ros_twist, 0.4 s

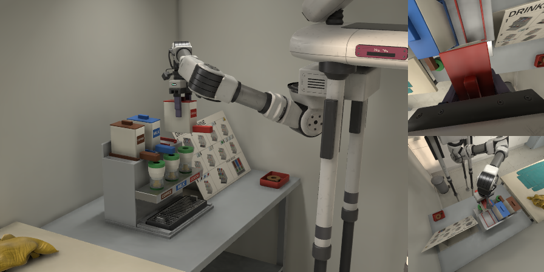R 709 -13 377, -9 10 -99, -1 -100 -10, 56. Base. Camera -329 1718 878, 46 -84 -28, -88 -48 0

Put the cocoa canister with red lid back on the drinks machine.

twist: {linear: {x: 0.192, y: -0.020, z: -0.035}, angular: {x: 0.02, y: 0.02, z: -0.01}}
gripper: {position: 0.050}
cmd_vel: {linear: {x: 0.000, y: 0.000}, angular: {z: 0.000}}
